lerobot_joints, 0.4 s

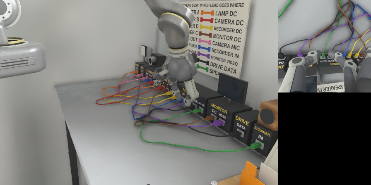R joints 5 53 -49 109 -85 -61 20, 523 -330 961, 31 8 -95, 21 97 15, 21, tips 0 -23 176, 30 125 157, 0 21 178, -30 124 158. Torso joints 878. Base. Camera -112 -824 1267, 62 71 -34, 75 -66 0
{"j1.pos": 4.8, "j2.pos": 52.5, "j3.pos": -48.9, "j4.pos": 108.7, "j5.pos": -84.7, "j6.pos": -61.0, "j7.pos": 19.6, "grip.pos": 14, "thumb_x.pos": 0.0, "thumb_y.pos": -23.4, "thumb_z.pos": 176.2, "index_x.pos": 30.3, "index_y.pos": 124.9, "index_z.pos": 156.6, "middle_x.pos": 0.0, "middle_y.pos": 21.4, "middle_z.pos": 178.2, "ring_x.pos": -30.3, "ring_y.pos": 123.8, "ring_z.pos": 157.8, "t1.pos": 877.8, "forward.pos": 0.0, "left.pos": 0.0, "turn_left.pos": 0.0}

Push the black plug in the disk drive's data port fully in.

{"j1.pos": 18.4, "j2.pos": 58.3, "j3.pos": -47.3, "j4.pos": 95.6, "j5.pos": -86.1, "j6.pos": -67.9, "j7.pos": 21.0, "grip.pos": 15, "thumb_x.pos": 0.0, "thumb_y.pos": -23.3, "thumb_z.pos": 176.3, "index_x.pos": 30.3, "index_y.pos": 124.5, "index_z.pos": 157.0, "middle_x.pos": 0.0, "middle_y.pos": 22.0, "middle_z.pos": 178.1, "ring_x.pos": -30.3, "ring_y.pos": 125.5, "ring_z.pos": 156.9, "t1.pos": 877.9, "forward.pos": 0.1, "left.pos": 0.0, "turn_left.pos": 0.0}
